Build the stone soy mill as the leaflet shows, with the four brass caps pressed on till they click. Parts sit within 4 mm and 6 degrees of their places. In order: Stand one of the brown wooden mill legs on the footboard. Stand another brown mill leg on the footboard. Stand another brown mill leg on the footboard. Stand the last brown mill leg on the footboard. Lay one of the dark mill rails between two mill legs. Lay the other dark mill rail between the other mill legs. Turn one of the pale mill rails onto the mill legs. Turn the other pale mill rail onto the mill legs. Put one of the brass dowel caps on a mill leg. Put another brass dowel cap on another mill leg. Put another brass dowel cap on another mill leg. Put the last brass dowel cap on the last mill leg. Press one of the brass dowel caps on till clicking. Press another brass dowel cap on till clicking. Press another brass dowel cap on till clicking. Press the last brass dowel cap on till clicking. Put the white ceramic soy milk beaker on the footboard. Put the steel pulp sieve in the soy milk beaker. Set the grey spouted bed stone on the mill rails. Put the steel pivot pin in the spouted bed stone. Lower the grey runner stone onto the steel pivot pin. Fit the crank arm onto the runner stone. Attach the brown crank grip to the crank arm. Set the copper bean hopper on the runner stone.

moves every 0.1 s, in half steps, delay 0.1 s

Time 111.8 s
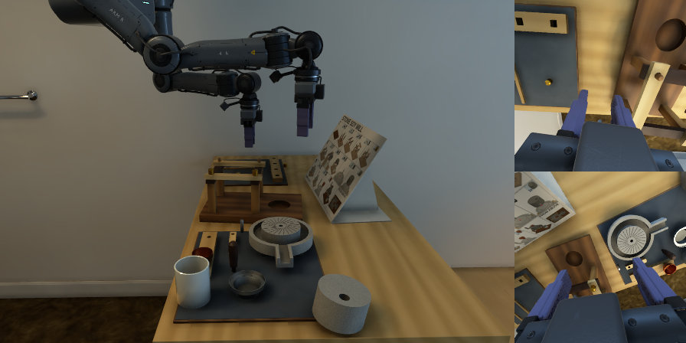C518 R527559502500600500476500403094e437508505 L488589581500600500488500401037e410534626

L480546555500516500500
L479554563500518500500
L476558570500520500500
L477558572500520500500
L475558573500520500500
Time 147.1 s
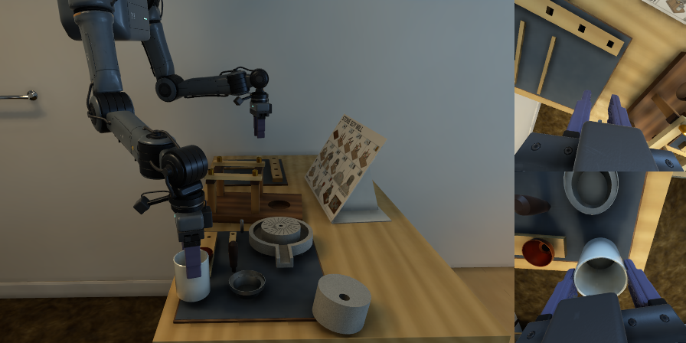C518 R461610423500600500527500404070e403543491 L497587609500600500529500404028e410543630

R543420542
R560438557
R571464567
R575484571
R578494574
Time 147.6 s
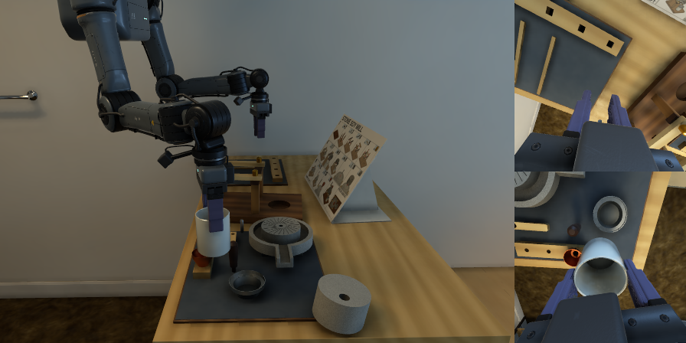C518 R473592435499600500527500404070e408543497 L497587608500600500529500404028e410543630

R577496577
R574498579
R569498579
R563498585
R558498589
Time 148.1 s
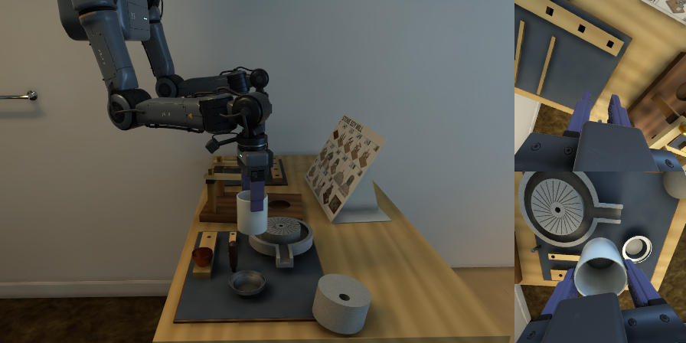C518 R494591457499600500527500404070e414542498 L497587608500600500529500404028e410543630

R552498593
R547498596
R539498599
R531498601
R523498604
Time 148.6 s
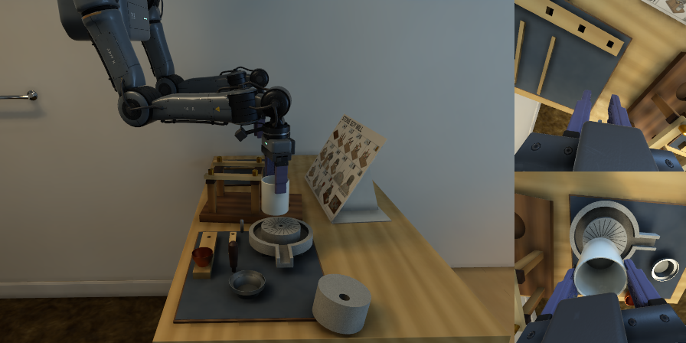C518 R507590483500600500527500404070e419541503 L497587608500600500529500404028e410543630

R517498605
R512498606
R508498606
R507502604
R505510601
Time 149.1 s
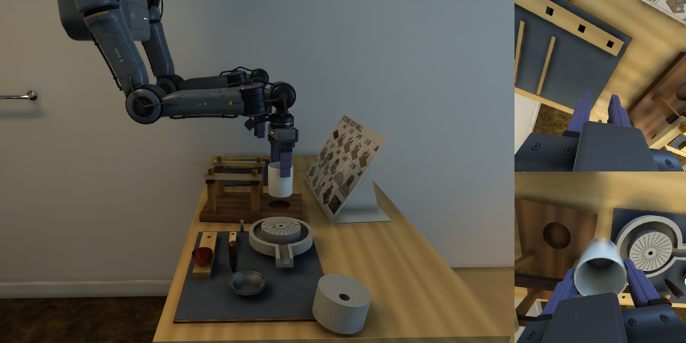C518 R512590513500600500527500404070e421540509 L497587608500600500529500404028e410543630

R506524591
R505538579
R502554560
R501564539
R502560522
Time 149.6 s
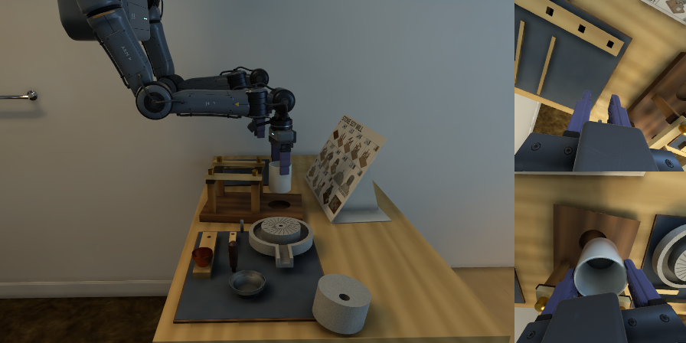C518 R513599536499600500527500404070e425538516 L497587609500600500529500404028e410543630

R501550509
R499528503
R500508500
hold
hold
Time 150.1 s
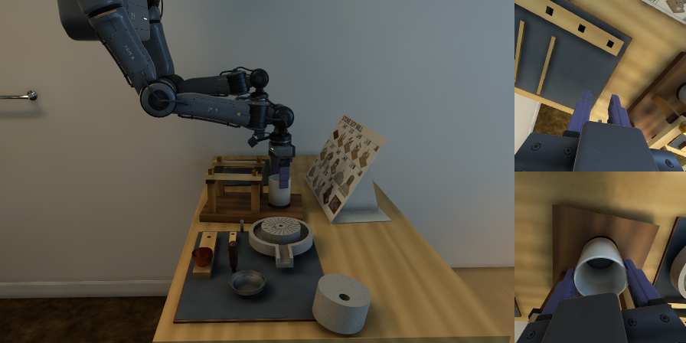C518 R513610539500600500527500404070e427537517 L497587608500600500528500404028e410543630

hold
R499500498
R499504498
R499506498
R499508498
R500508500
R500508500
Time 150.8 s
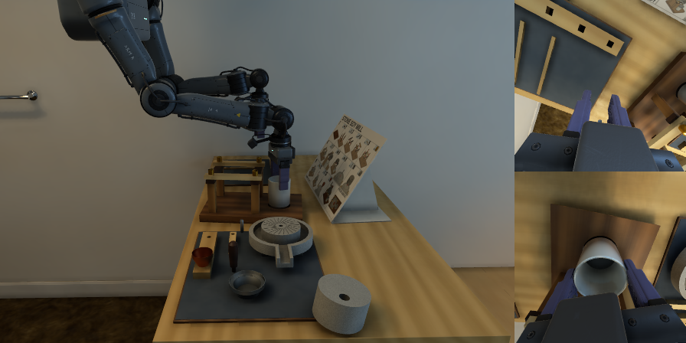C518 R512611539500600500527500404070e427537517 L497587608500600500529500404028e410543630

R500508500
R500510500
R500510500
R500508500
R500508500
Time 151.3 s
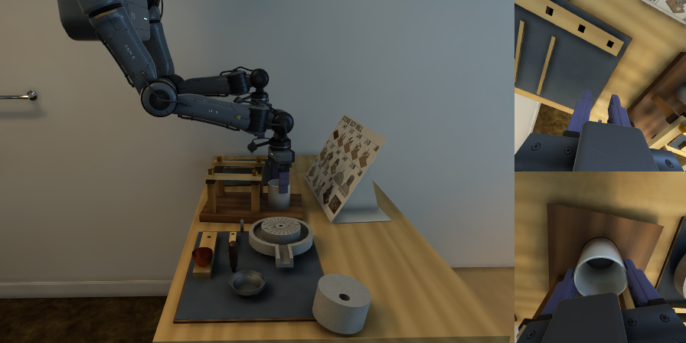C518 R512614539500600500527500404070e427537517 L497587608500600500529500404028e410543630

R500508500
R500508500
hold
hold
hold
R500502500500500500513
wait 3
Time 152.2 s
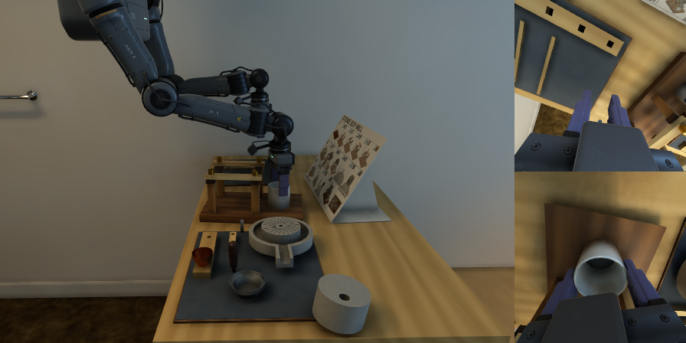C518 R512616539500600500527500404070e428537517 L497587608500600500529500404028e410543630

hold
hold
R500486500
R500462500
R502448480500498500511
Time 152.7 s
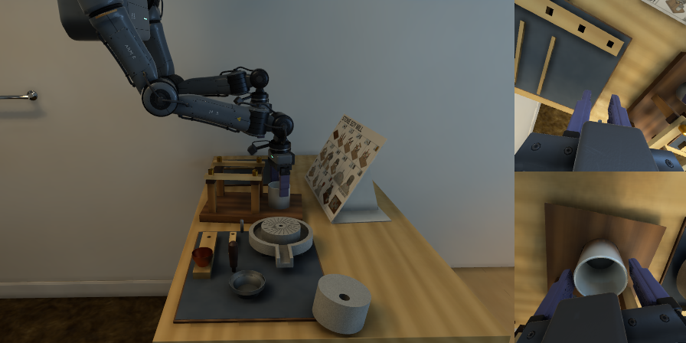C518 R512615539500600500527500404083e428537517 L497587608500600500529500404028e410543630

R502450444500496500500
R499464413500496500500
R499478401500494500500
R499488397498494501500
R499492397498494501500
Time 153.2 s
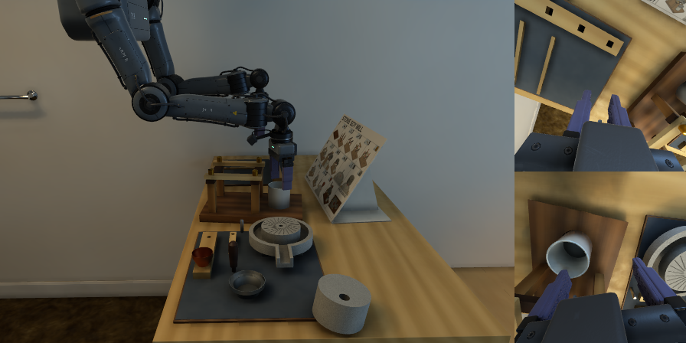C518 R513604522500600500531500405094e423539511 L497587608500600500528500404028e410543630

R496494396500492500500
R492494398500492500500
R488496399500494500500
R485496398500494500500
R481494399500494500500
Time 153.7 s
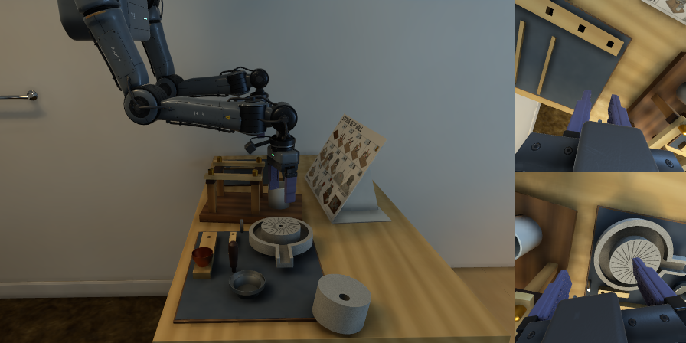C518 R511602494500600500537500407094e422540504 L497587608500600500529500404028e410543630

R476494399498494501500
R473494401498492501500
R470494403500492500500
R465494404500494500500
R461496404500494500500
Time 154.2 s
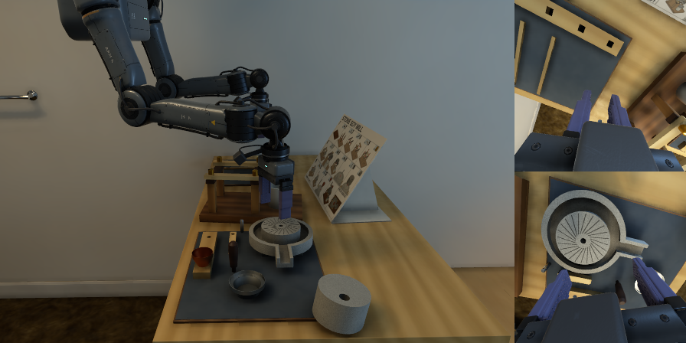C518 R505601466500600500543501410094e421540496 L497587608500600500529500404028e410543630

R459498405499494498500
R459502410499494498500
R461512416498494501500
R466528424498494501500
R473546439500496500500
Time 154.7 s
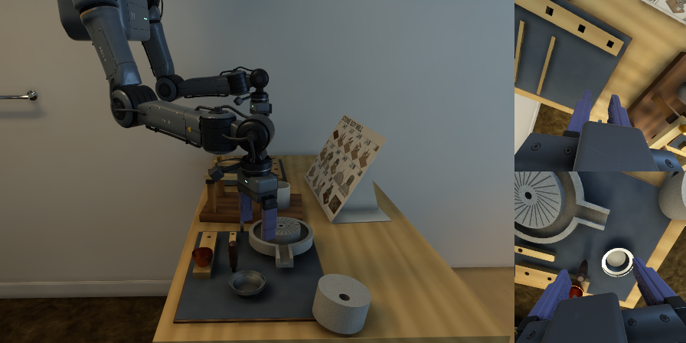C518 R494601440500600500549500413094e419538488 L497587608500600500529500404028e410543630

R479560456500496500500
R488562474
R494556487
R498538497
R499516498
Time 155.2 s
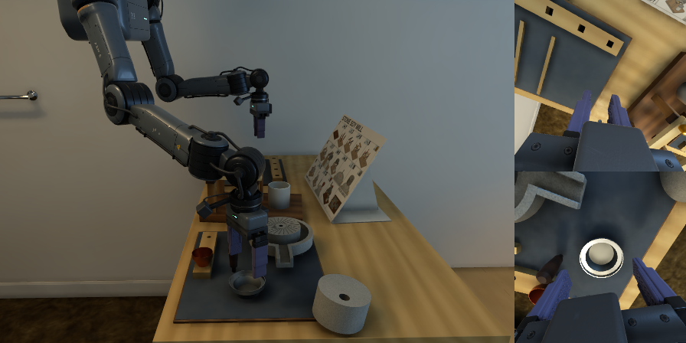C518 R489616429500600500551500414094e419535478 L497587608500600500529500404028e410543630

R500504500
hold
hold
R500516500
R500530500
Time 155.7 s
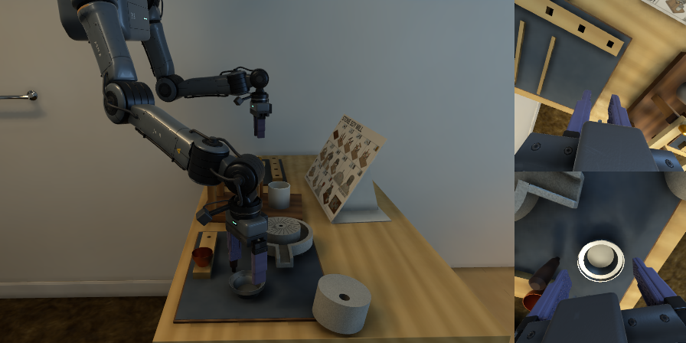C518 R489619429500600500551500414094e419535477 L497587608500600500528500404028e410543630

R500536500
R502536499
R503530501
R501520502
R500510500
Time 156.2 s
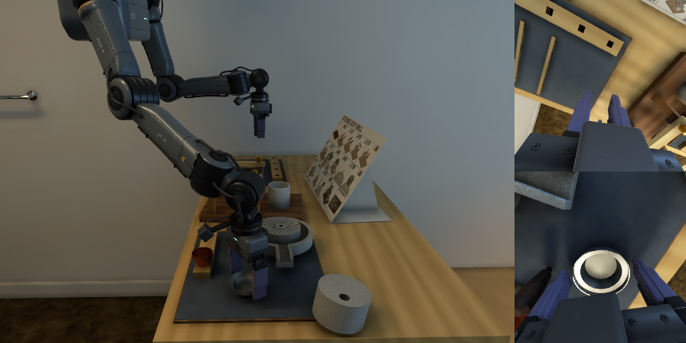C518 R489628429500600500551500414094e424532474 L497587608500600500529500404028e410543630

hold
hold
R500500500500500500460
R500502500500500500460
R500500500500500500460
hold
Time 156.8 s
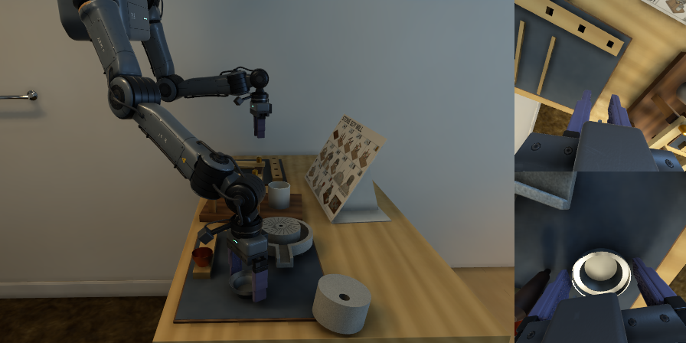C518 R489629429500600500551500414094e424531474 L497587608500600500529500404028e410543630

hold
R498500501500500500460
R498500501500500500490
R500500500500500500490
R500500500500500500490
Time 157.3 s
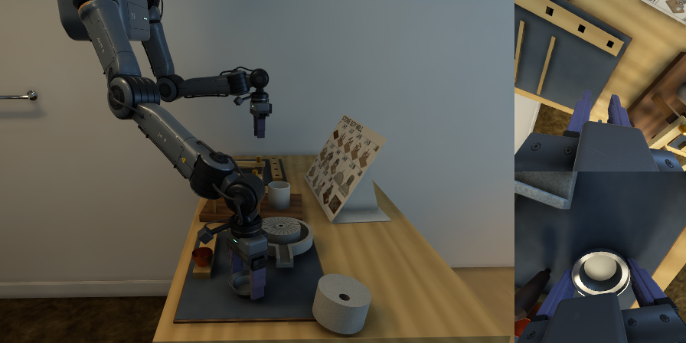C518 R489629429500600500551500414079e423532474 L497587608500600500529500404028e410543630

hold
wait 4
R502472499
R502442503
R507418515
R515408531
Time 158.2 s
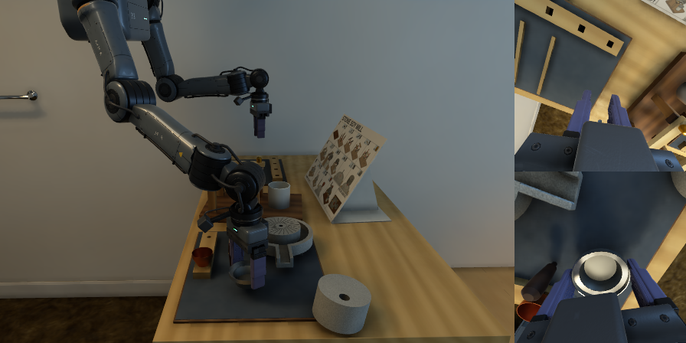C518 R489620430500600500551500414079e420534476 L497587608500600500529500404028e410543630

R527420554
R536440576
R542464592
R545482597
R544492600
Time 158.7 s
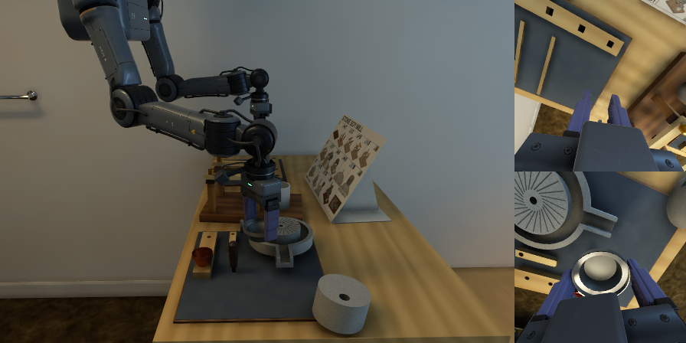C518 R498604449500600500551500414079e419539489 L497587608500600500529500404028e410543630

R543494601
R537496604
R533498605
R529498605
R526496604
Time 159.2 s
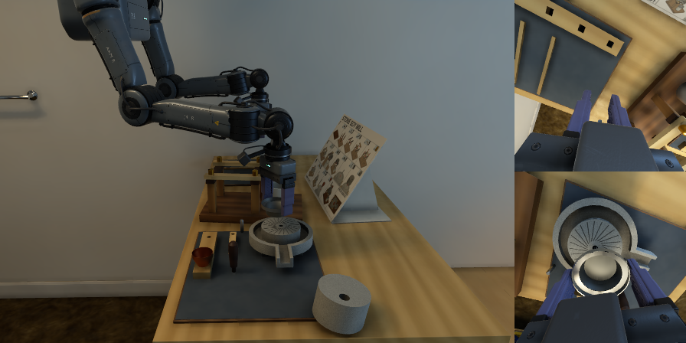C518 R508602477500600500551500414079e421540498 L497587608500600500529500404028e410543630

R520496606
R516498608
R512498608
R508496606
R504496607
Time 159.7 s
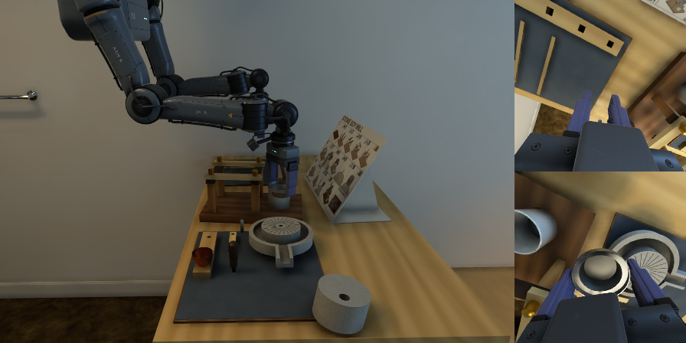C518 R512602507500600500551500414079e422540506 L497587608500600500529500404028e410543630

R502498605
R500504602
R501508594
R501518573
R500524549
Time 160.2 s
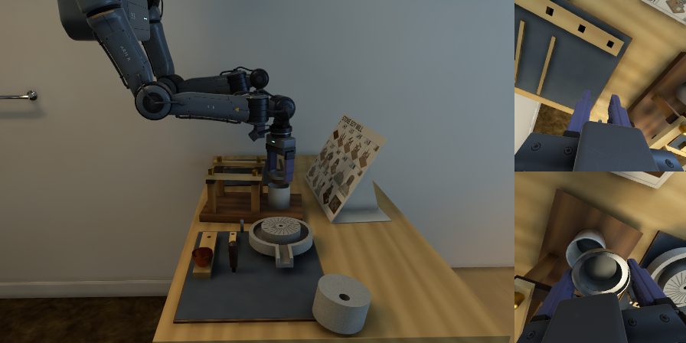C518 R513603535500600500551500414079e425539513 L497587608500600500529500404028e410543630

R499516522
R499506506
hold
hold
hold
R500502500
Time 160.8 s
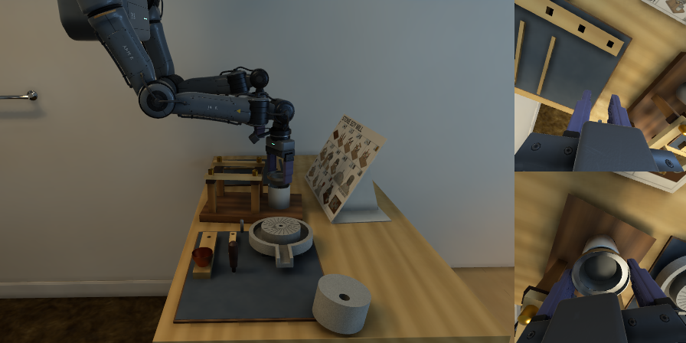C518 R513606539500600500551500414079e426538515 L497587608500600500529500404028e410543630

R499506498
R499508498
R499510498
R500510500
R500510500
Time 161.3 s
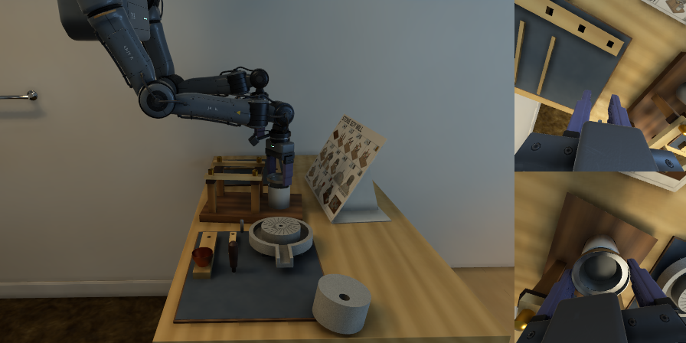C518 R512608539500600500551500414079e426538515 L497587608500600500529500404028e410543630

R500512500
R500512500
R500510500
R500510500
R500510500
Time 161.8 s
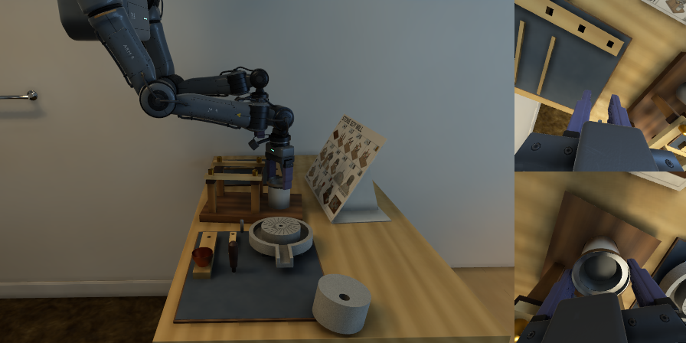C518 R512611539500600500551500414079e427538515 L497587608500600500529500404028e410543630

R502510499
R502508499
hold
hold
hold
R500500500
hold
hold
hold
R500500500500500500512
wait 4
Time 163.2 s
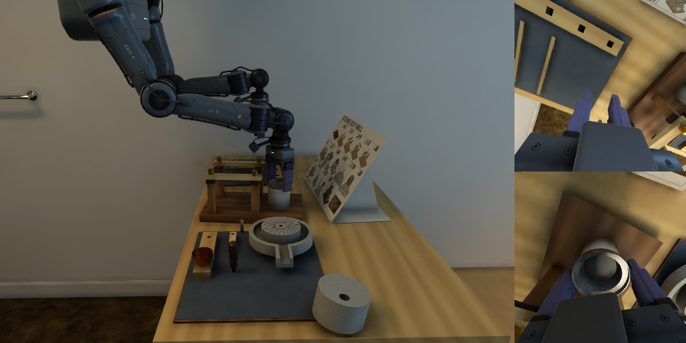C518 R512613539500600500551500414079e428537515 L497587608500600500529500404028e410543630

hold
R500492500
R500474500
R500454500
R500432500
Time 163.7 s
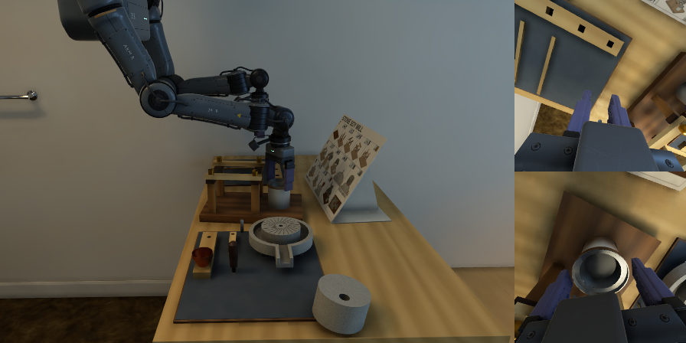C518 R512610539500600500551500414091e427538515 L497587608500600500529500404028e410543630

R499420503500502500460
R498416504501506497460
R497432507501512497460
R496474512501520497500
R496508517500522496460
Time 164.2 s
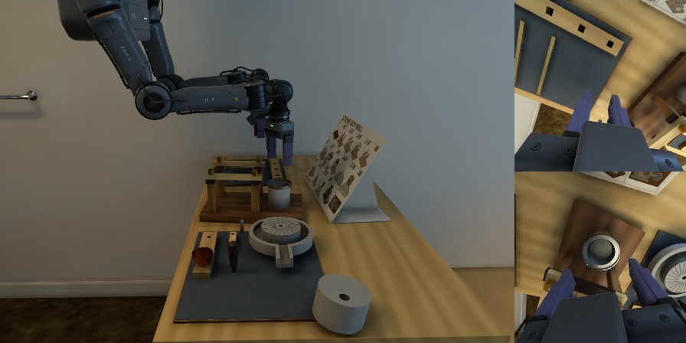C518 R512590540502600500547499412075e424539516 L497587608500600500529500404028e410543630

R496516512500520496461
R498510508501514497500
hold
hold
hold
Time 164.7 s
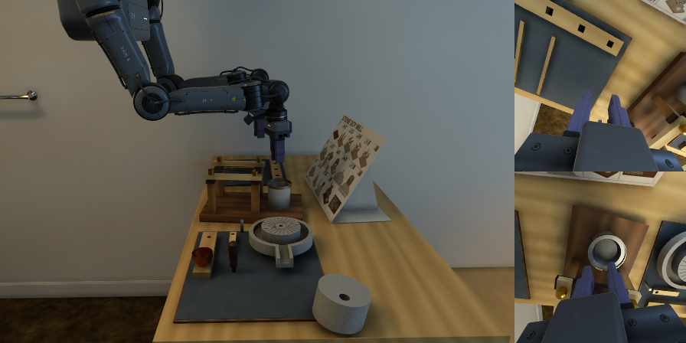C518 R511592543505600500533498406022e422539516 L497587608500600500529500404028e410543630

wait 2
B500498499
B501490494
B501478486
B501465478
B501454472
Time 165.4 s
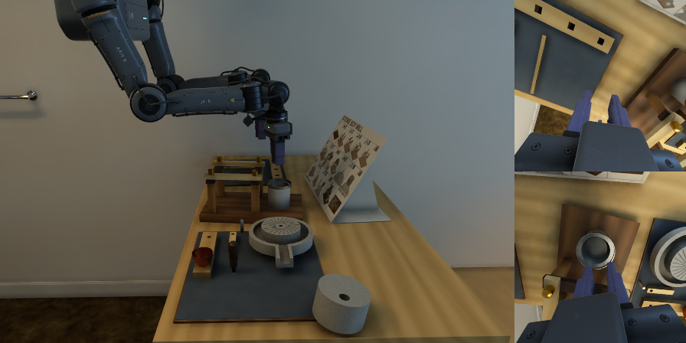C518 R511592533505600500531498405022e421539511 L498587599500600500526500403028e412543625

B502445467
B504440464
B505439463
B506441463
B506445466
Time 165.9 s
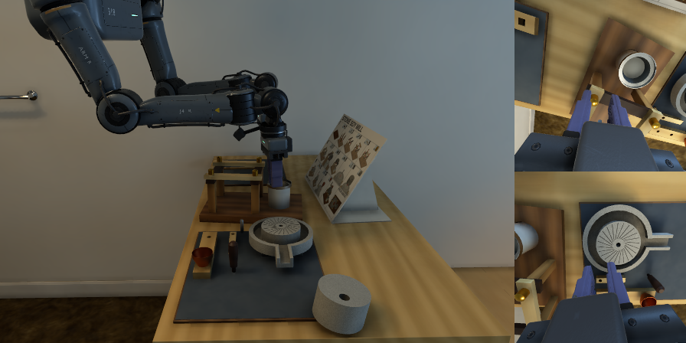C518 R506592484505600499518498402022e415539476 L502587551500600500513500401028e420543591

B505452470
B504461476
B503473483
B502486491
hold
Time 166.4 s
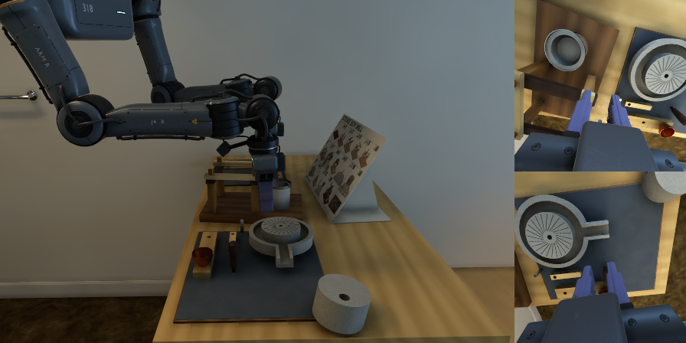C518 R500592450505600499509498400022e407539448 L502587517500600500503500400028e424543562

hold
hold
hold
hold
hold
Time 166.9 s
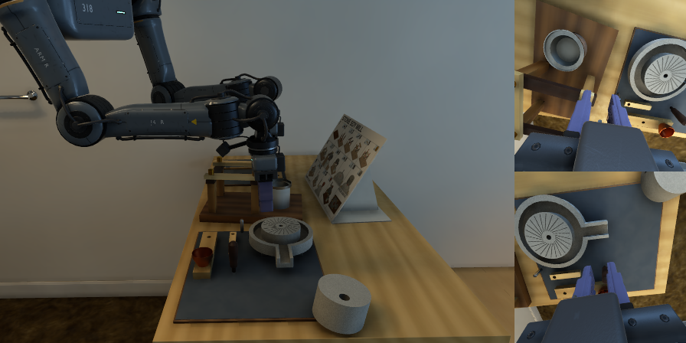C518 R500592450505600499508498400022e407539448 L502587518500600500503500400028e424543561

hold
R500510504499508498500 L510514486499508498494
R501520509500516496500 L522530474498518494500
R501528513500522496500 L530544462499526491500
R500536519500528496500 L535554454498532489500
R503538519500532493500 L540556451497534488500
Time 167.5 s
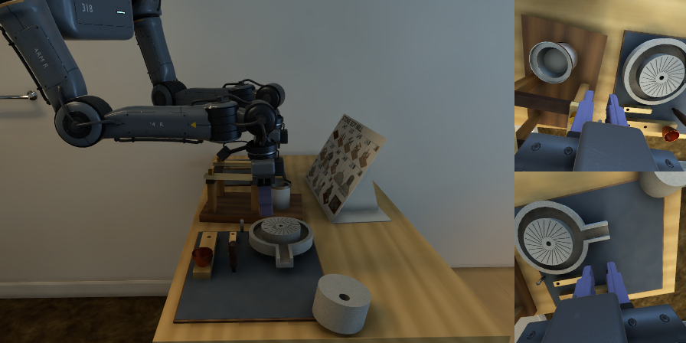C518 R500596452507600498498498400022e406540447 L507593513503600499491499400022e426542557

R500538519499532491500 L540554451497534488500
R500538519500530493500 L540554451497534488500
R503540519500530493500 L537554453495534489500
R503538519498530494500 L530544462496528490500
R501534521498528494500 L522532472497520492500
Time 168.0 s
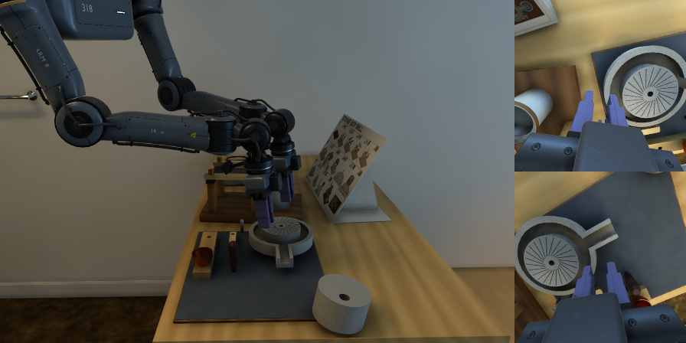C518 R500606458512599495468499405022e405540449 L517609499512599494459499409022e434538548

R501528516498524494500 L512516485
R499520510500518496500 L504504495
R500510504
hold
hold
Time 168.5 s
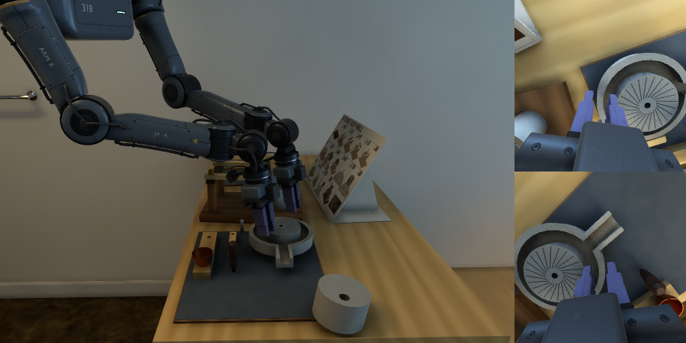C518 R500613461515598491451500413022e406540451 L520613496515598492451500413022e437536546

hold
hold
R500524500 L497522499
R499546498500498500500 L496544500
R497544499 L496544500
R500530500 L499532498
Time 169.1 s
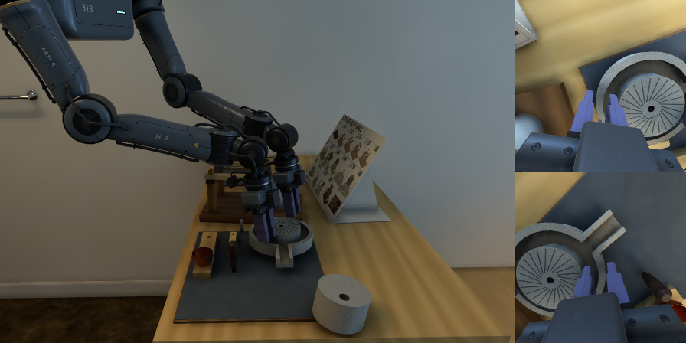C518 R500618461515599491451500413022e407539452 L520618496515598492452500413022e438536546

R502516499 L502518499
hold
hold
R500500500500500500478 L500500500500500500478
R500500500 L500500500
hold
